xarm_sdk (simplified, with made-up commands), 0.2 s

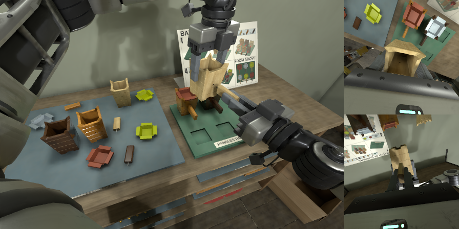R 451 46 1094, 55 84 0, -84 55 0, 13. L 505 126 1114, 0 1 -100, 83 -55 -1, 71. Base. Head 26 45. Camera 113 36 1338, 63 32 -71, 45 -90 0
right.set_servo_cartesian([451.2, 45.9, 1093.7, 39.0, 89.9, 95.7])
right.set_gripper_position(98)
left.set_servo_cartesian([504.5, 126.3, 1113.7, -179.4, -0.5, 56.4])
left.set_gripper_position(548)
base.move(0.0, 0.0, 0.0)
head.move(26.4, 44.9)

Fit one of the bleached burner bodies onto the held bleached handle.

right.set_servo_cartesian([454.3, 50.8, 1092.7, 31.8, 89.9, 88.6])
right.set_gripper_position(0)
left.set_servo_cartesian([504.5, 126.2, 1114.1, -179.4, -0.5, 56.4])
left.set_gripper_position(471)
